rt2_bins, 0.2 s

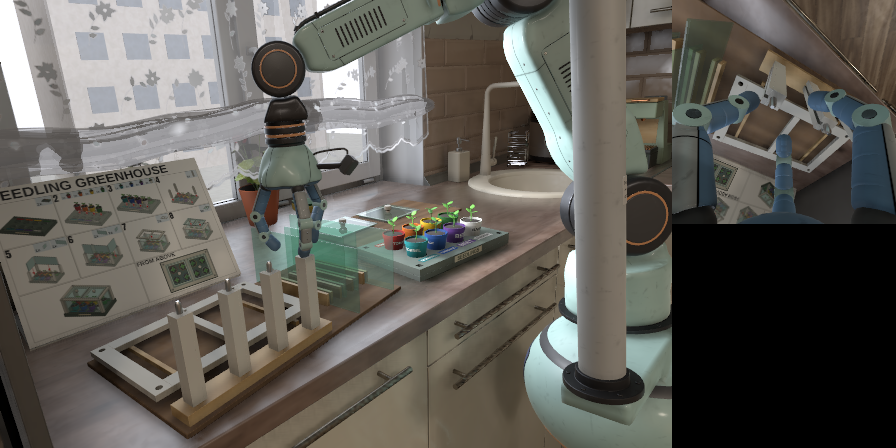R 306 380 177, -1 0 -100, -15 99 0, 53, tips 0 -35 146, 30 17 147, -30 17 146. Base. Camera -236 773 397, 72 -63 -28, -67 -74 -7

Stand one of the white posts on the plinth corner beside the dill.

0 128 128 113 128 128 126 158 128 128 128 128 128 128 128 128 128 128 128 128
